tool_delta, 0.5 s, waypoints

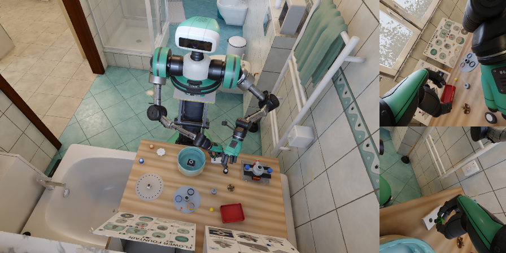R 192 1153 625, 9 97 -22, 92 0 40, 14, tips 15 32 124, 24 61 126, 6 60 125, -10 40 61, -21 39 55. L 237 1017 514, 8 94 -33, 64 21 74, 46, tips 15 -16 124, 23 -77 126, 6 -77 126, -10 -40 66, -21 -39 60. Base. Camera 1220, 3 81 59, 100 -3 0

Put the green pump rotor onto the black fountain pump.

R503419437508501530487t501513496i498492498m500493497r500501496l500500497 L500500500500500500501t500501500r500500499l500500500
